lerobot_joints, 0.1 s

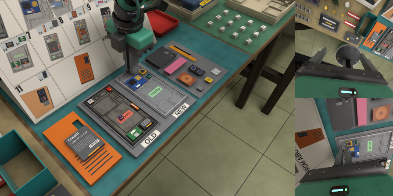R joints 90 51 -95 105 -92 84 -21, 571 -260 38, 0 0 -100, -97 24 1, 8. L joints 103 45 -81 113 -74 103 -109, 499 183 234, 0 0 -100, 0 -100 0, 110. Torso joints 530. Camera 306 128 467, 31 -56 -77, -87 -49 1
{"right_j1.pos": 89.7, "right_j2.pos": 50.9, "right_j3.pos": -95.4, "right_j4.pos": 105.3, "right_j5.pos": -91.6, "right_j6.pos": 84.4, "right_j7.pos": -21.4, "right_grip.pos": 7, "left_j1.pos": 102.7, "left_j2.pos": 44.7, "left_j3.pos": -80.7, "left_j4.pos": 113.3, "left_j5.pos": -74.3, "left_j6.pos": 102.9, "left_j7.pos": -108.8, "left_grip.pos": 100, "t1.pos": 529.5}

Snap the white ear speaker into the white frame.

{"right_j1.pos": 89.6, "right_j2.pos": 50.8, "right_j3.pos": -95.6, "right_j4.pos": 105.3, "right_j5.pos": -92.0, "right_j6.pos": 84.5, "right_j7.pos": -21.7, "right_grip.pos": 7, "left_j1.pos": 102.7, "left_j2.pos": 44.7, "left_j3.pos": -80.7, "left_j4.pos": 113.3, "left_j5.pos": -74.3, "left_j6.pos": 102.9, "left_j7.pos": -108.8, "left_grip.pos": 100, "t1.pos": 529.5}
